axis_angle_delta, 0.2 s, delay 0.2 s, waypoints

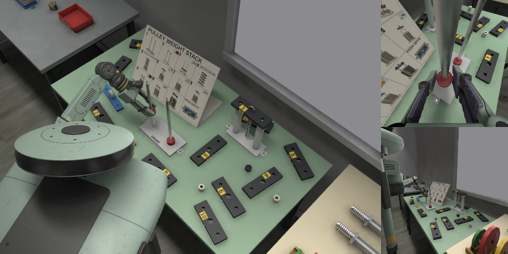R 675 123 145, 5 -67 -74, -100 -8 0, 34. Base. Camera -178 -397 1418, 53 21 -82, 36 -93 -1

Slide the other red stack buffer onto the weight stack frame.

position: 0.0 0.0 -8.0; rotation: -0.30 -0.15 0.94 0.9; gripper: 0.0
base: 0.0 0.0 0.0
